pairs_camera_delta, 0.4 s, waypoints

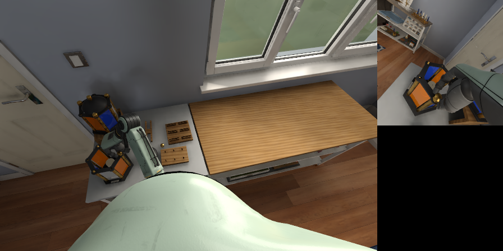R -364 141 798, 0 58 82, -100 3 -3, 1, tips 6 41 149, 34 68 150, 8 54 84, -13 50 75. Base. Camera 1667, 0 -57 -82

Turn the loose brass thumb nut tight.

position x=+0 y=+0 z=+0 grip=-1 thumb thumb_x=+15 thumb_y=+4 thumb_z=-2 index index_x=-9 index_y=-2 index_z=-3 middle middle_x=+0 middle_y=+0 middle_z=+0 ring ring_x=+0 ring_y=+0 ring_z=+0 | base forward=+0 left=+0 turn_left=+0.0
